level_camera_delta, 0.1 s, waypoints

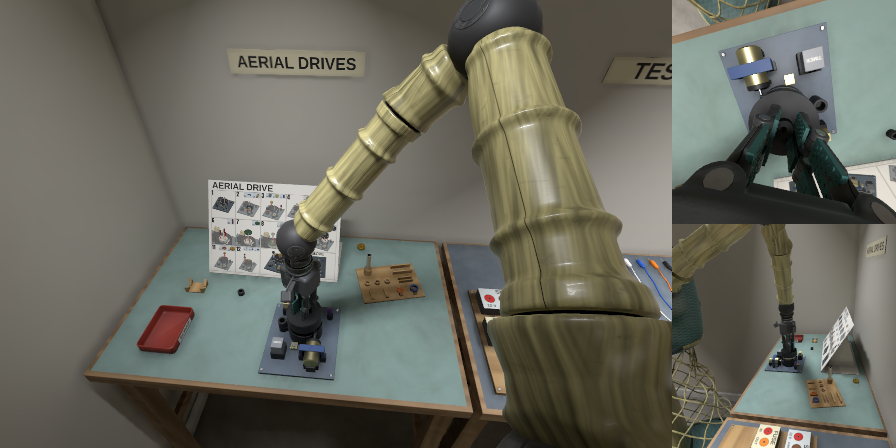R -83 699 517, 0 100 -1, -82 0 58, 20. Base. Head -28 39. Camera 1633, 0 63 77, 100 0 0

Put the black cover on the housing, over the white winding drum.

R500511501500500500490 B500500501 E502499
